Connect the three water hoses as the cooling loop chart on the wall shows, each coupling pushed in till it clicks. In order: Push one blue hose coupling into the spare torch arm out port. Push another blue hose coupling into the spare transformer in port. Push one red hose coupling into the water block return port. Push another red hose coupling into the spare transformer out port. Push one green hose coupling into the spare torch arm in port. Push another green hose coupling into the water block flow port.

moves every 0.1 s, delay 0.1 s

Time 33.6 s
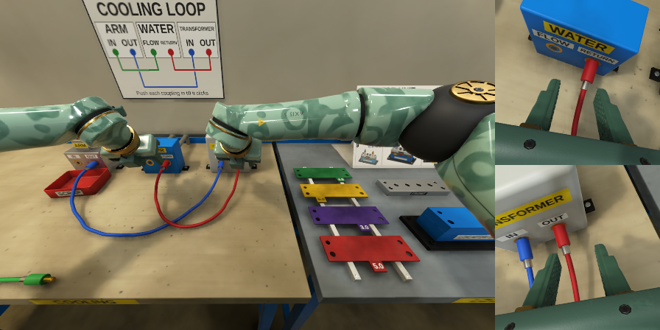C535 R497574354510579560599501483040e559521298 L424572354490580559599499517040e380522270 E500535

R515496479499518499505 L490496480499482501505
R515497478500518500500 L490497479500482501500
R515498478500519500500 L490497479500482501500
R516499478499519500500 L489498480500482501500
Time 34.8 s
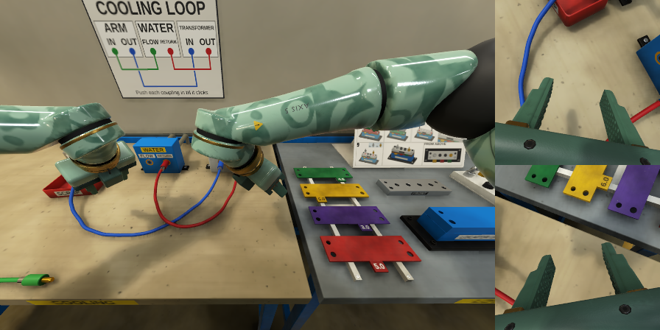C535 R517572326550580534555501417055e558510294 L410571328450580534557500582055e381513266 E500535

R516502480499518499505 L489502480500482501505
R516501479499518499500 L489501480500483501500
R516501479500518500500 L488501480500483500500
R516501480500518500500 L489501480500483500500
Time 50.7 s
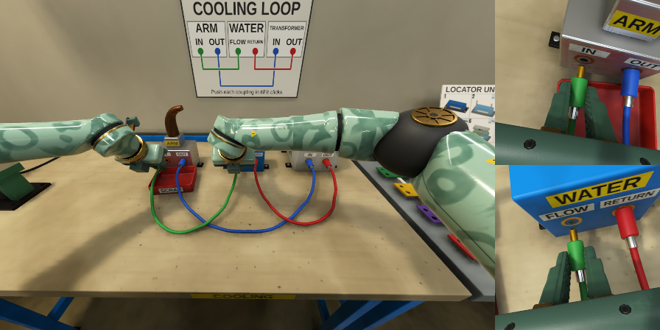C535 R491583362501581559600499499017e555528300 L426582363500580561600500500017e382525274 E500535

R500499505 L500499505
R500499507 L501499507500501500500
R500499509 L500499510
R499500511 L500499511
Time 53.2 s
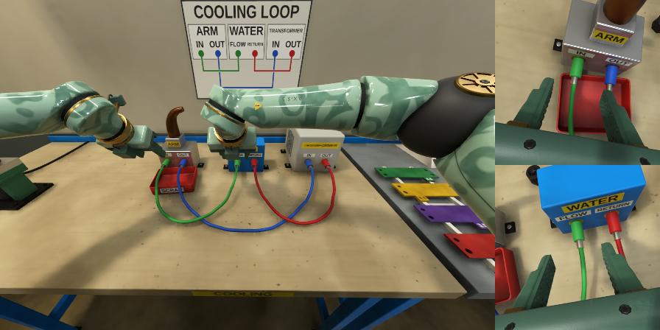C535 R491565353500580560600500500064e558516296 L426563353501579561600500499064e378517265 E500535

R501472468500501500506 L499473468500500500506
R501475471 L500476471
R501482478 L500482479e495498488
R501491489499500499500 L500492490e497502495
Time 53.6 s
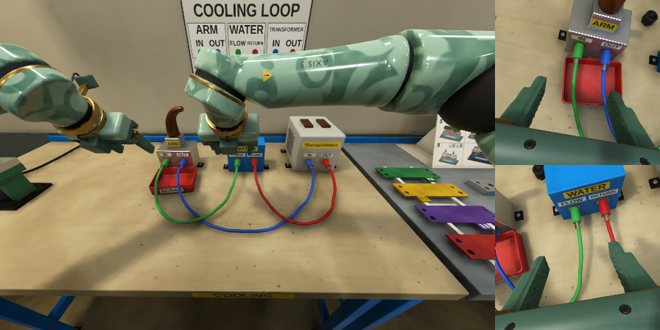C535 R491554341500580560600500499070e561507292 L426552341501579562600500499070e374514257 E500535

L500498497e500500499
L500499499e501498500
Le501499501
R500500499
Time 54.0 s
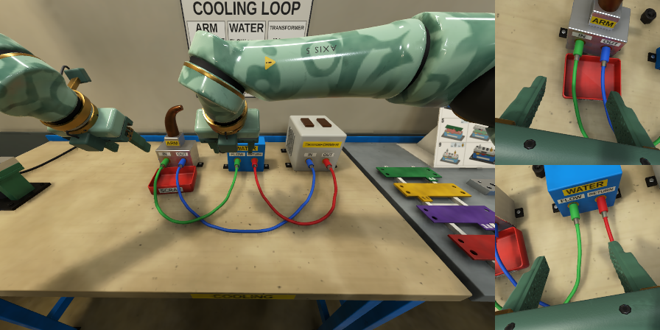C535 R491553340501580559600499499070e561506292 L426552340501579561600500499070e374514256 E500535

hold
hold
hold
L501499499
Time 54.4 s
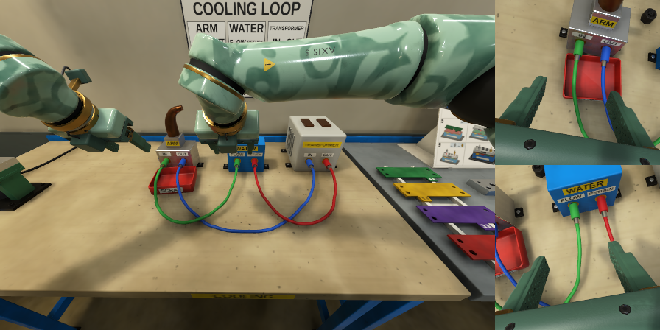C535 R491553340501580559600499499070e561506292 L426552340501579561600500499070e374514256 E500535

hold
hold
hold
hold
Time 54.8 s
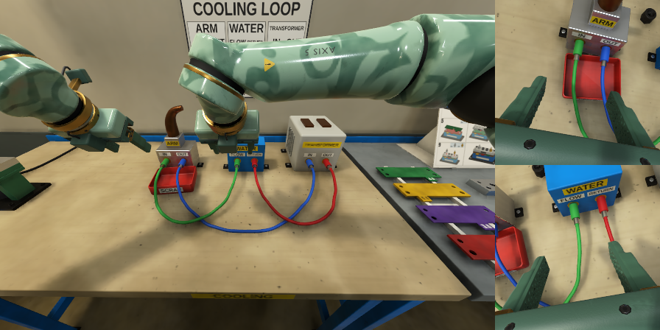C535 R491553340501580559600499499070e561506292 L426552340501579561600500499070e374514256 E500535

hold
hold
hold
hold
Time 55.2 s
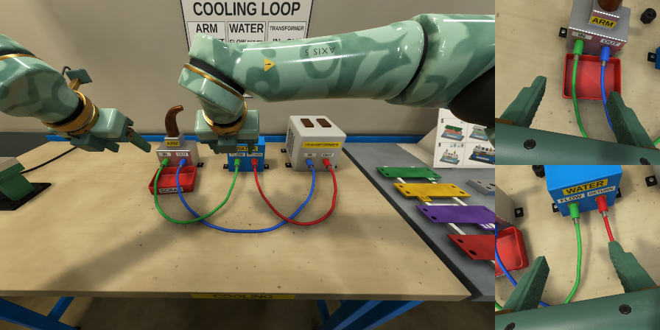C535 R491553340501580559600499499070e561506292 L426552340501579561600500499070e374514256 E500535

done
